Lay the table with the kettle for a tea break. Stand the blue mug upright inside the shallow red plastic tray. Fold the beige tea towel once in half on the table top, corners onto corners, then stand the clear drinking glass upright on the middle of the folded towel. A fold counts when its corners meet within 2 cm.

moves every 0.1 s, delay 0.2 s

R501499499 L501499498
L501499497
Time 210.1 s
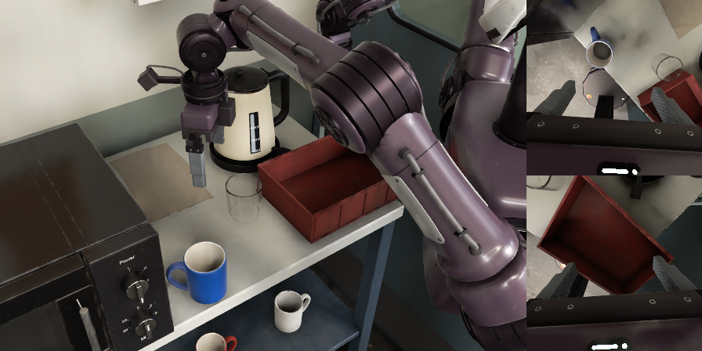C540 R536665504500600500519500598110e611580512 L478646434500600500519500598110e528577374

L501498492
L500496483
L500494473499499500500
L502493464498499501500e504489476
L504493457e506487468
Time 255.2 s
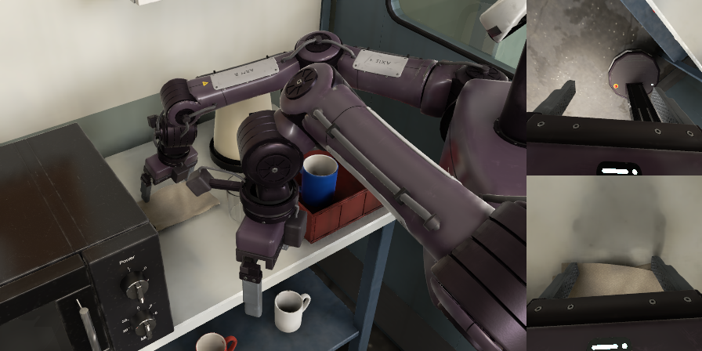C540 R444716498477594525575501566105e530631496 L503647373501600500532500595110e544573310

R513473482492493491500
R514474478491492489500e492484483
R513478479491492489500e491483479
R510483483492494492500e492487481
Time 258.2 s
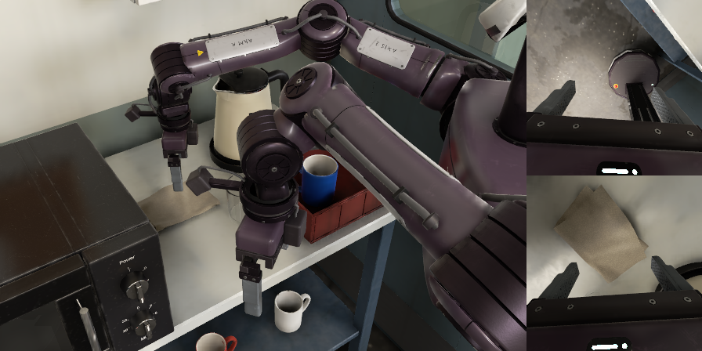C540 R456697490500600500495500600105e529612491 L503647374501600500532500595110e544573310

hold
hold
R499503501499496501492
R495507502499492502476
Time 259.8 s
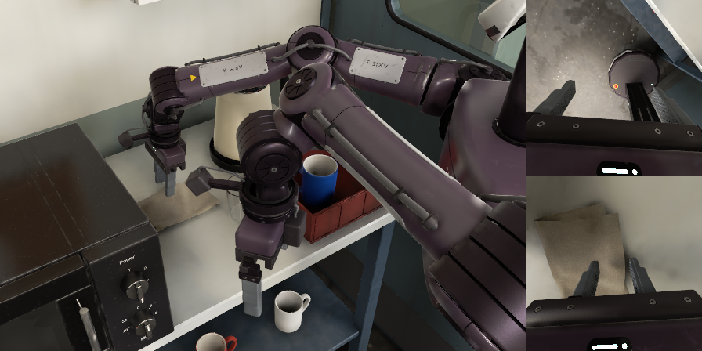C540 R444712494489599497446497584043e526623488 L503647374501600500532500595110e544573310

hold
R503502500
R505504500
R505504500501500500500
R503504501e497509495
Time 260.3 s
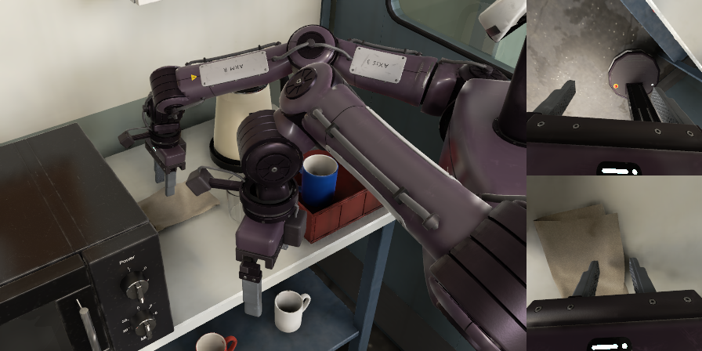C540 R444712494489599497446497584043e526624488 L503647374501600500532500595110e544573310

R503504500e497511495
R503504499
R502504500
R502504500
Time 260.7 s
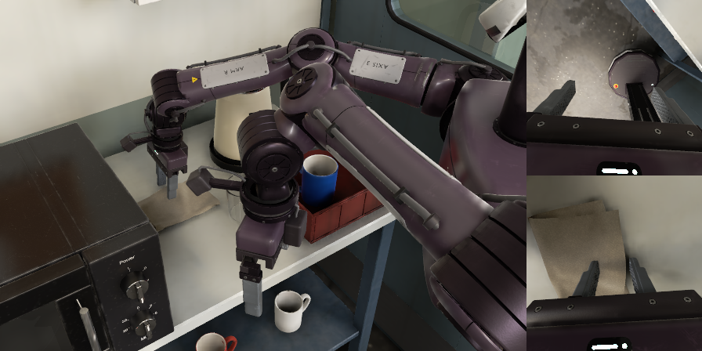C540 R445714494489599498446496584043e526626488 L503647374501600500532500595110e544573310

R503503500
R503503499
R502503499
R502499500
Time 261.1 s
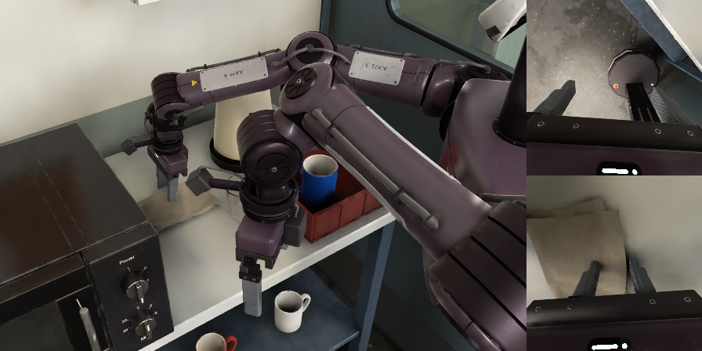C540 R445717494490599498446496584043e526627488 L503647374501600500532500595110e544573310

hold
hold
hold
R503499499
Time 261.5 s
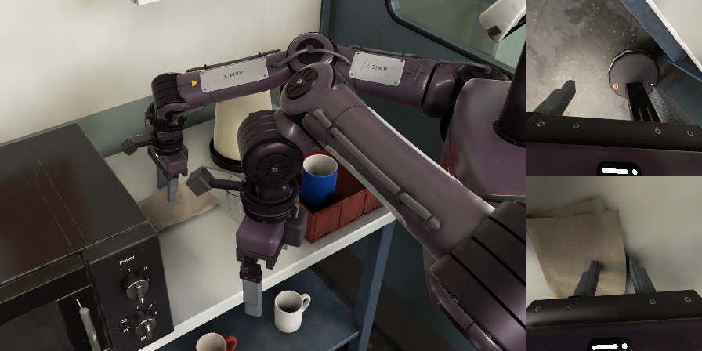C540 R445716494490599498446496584043e526627488 L503647374500600500532500595110e544573310

hold
hold
R503500500502501502500
R503499500505501504496
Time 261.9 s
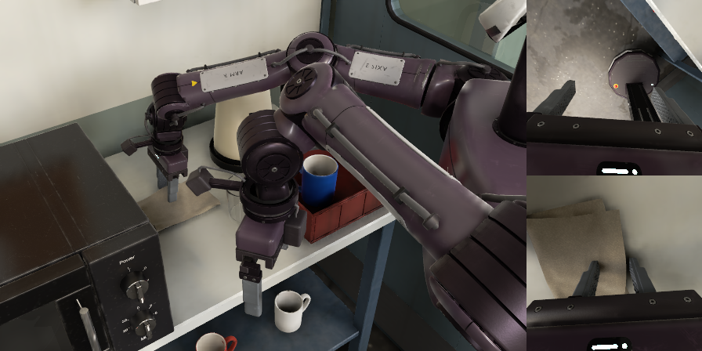C540 R445716494490599498446496584043e526627488 L503647374501600500532500595110e544573310

R503499499504500503500
R503500498502500502492
hold
R503500498
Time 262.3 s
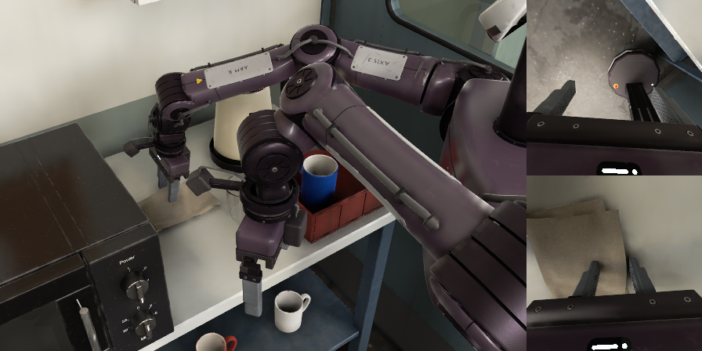C540 R445716494486599502446491584043e528625492 L503647374500600500532500595110e544573310

R503500499501500500500
R502500500501500500495
R503500499502500501500
R503500498504500502500
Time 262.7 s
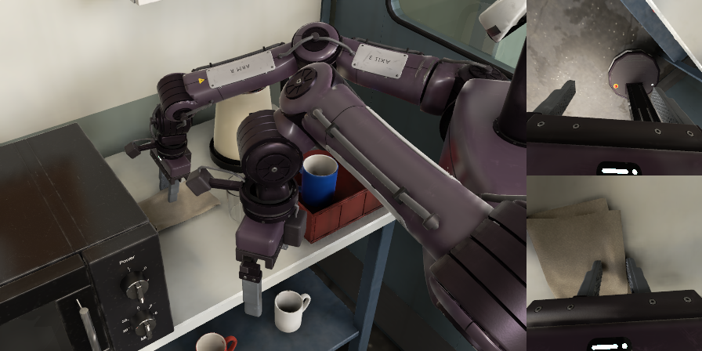C540 R446716493485599503447489584035e528625493 L503647374501600500532500595110e544573310

R503499499504500503500
R502499499504500503497
R502499499505501503500
R502499498504501503500
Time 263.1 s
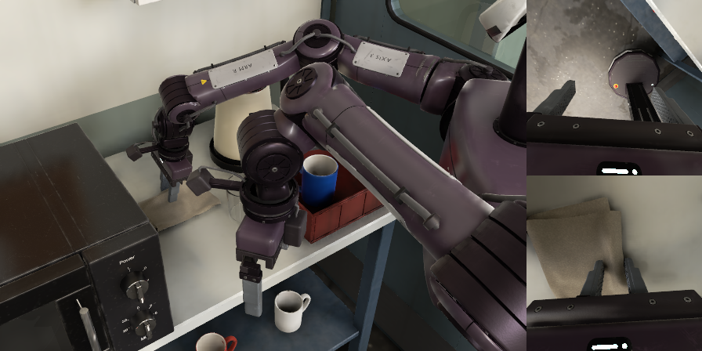C540 R446716492483598508447484583030e529623495 L503647374501600500532500595110e544573310

R502500498503500503500
R502500499503500502495
R502500499503500501500
R502500499502500502500
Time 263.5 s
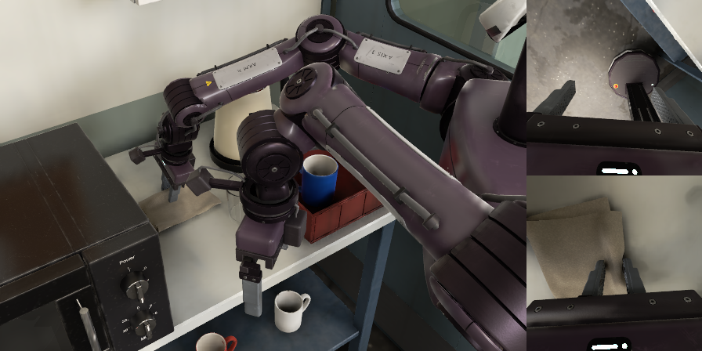C540 R447715492478597514449477583026e530622497 L503647374501600500532500595110e544573310

R502500499502500502500
R502500500503500502500
hold
R501500500500500500503
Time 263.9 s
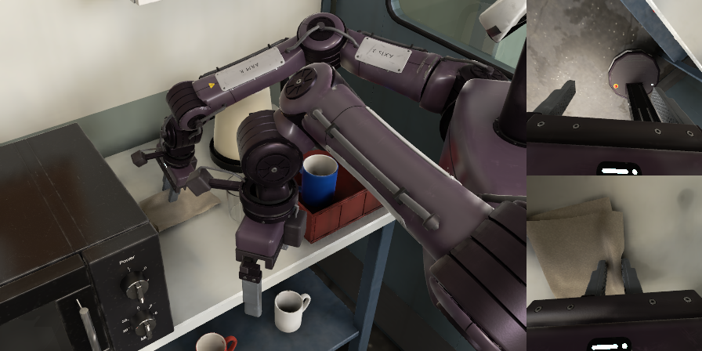C540 R447715491476596517449473582021e531622497 L503647374501600500532500595110e544573310

R501500500500500500503
R501500500500500500503
hold
R502501499500500500497
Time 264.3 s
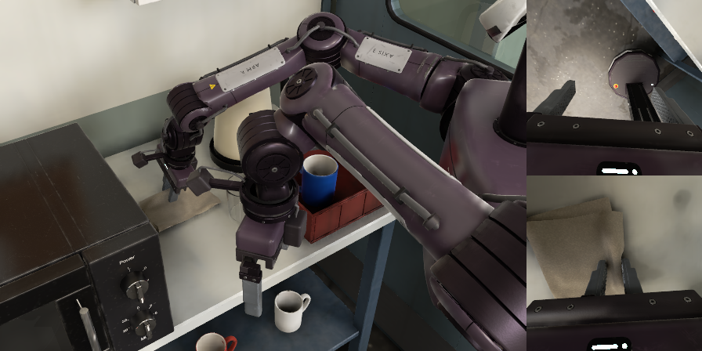C540 R447715491475595519450471581024e531621497 L503647374501600500532500595110e544573310

hold
hold
R501501500500500500496
R501501500500500500509
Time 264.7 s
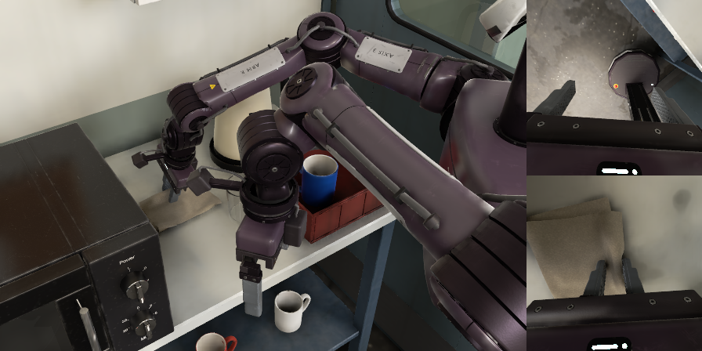C540 R447715491475595519450471581024e531621497 L503647374500600500532500595110e544573310

R501500501501500501500
R501500500503500502500
R501500500505500503500
R501500500506500504500
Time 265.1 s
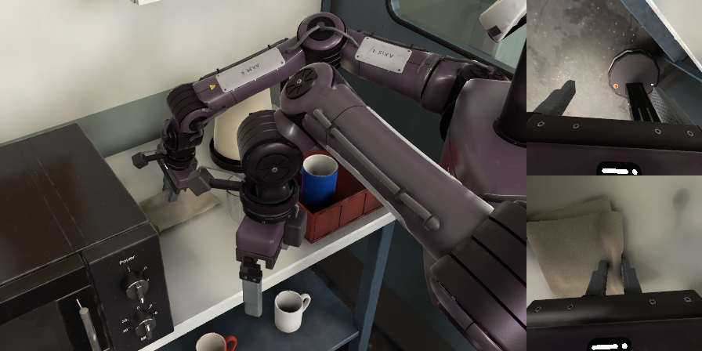C540 R447715491475595520450469581020e531621497 L503647374501600500532500595110e544573310

R502501499506500504494
R503502498505500503500
R503503498503500502490
R503503498
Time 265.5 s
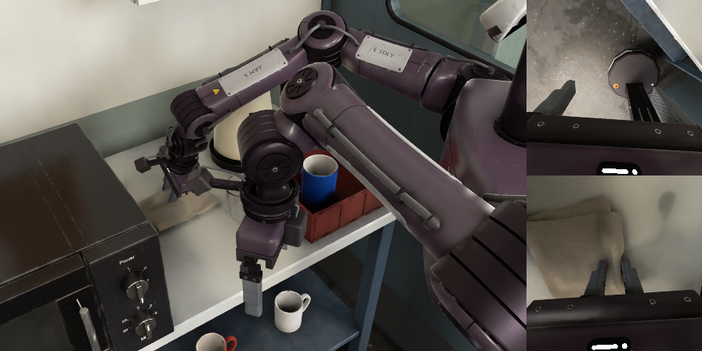C540 R447715491470591527452461578022e531621497 L503647374500600500532500595110e544573310

R503504498500500500490
R503503498500500500495
R503503497500500500494
R503503498
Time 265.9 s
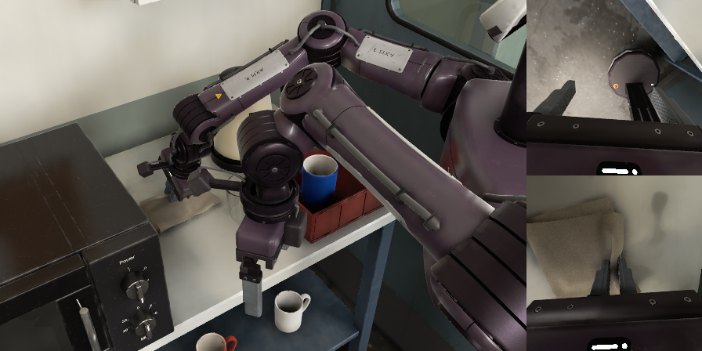C540 R448715490468590530453458577011e531621497 L503647374501600500532500595110e544573310

R503503498
hold
hold
hold
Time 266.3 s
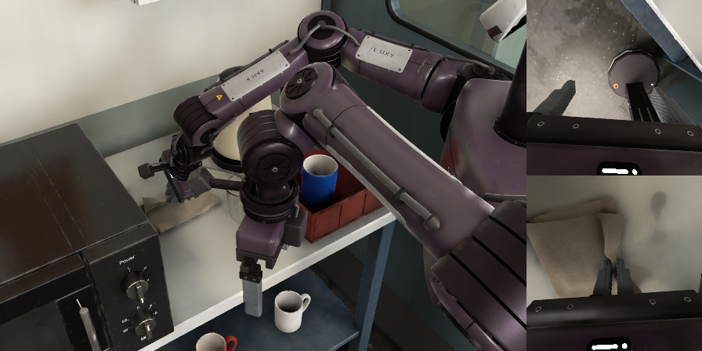C540 R448715489468590530453457577007e531621497 L503647374500600500532500595110e544573310

hold
R502499500498500498500
R503495499497500496500
R502490499496501495500
R502488499496500495500
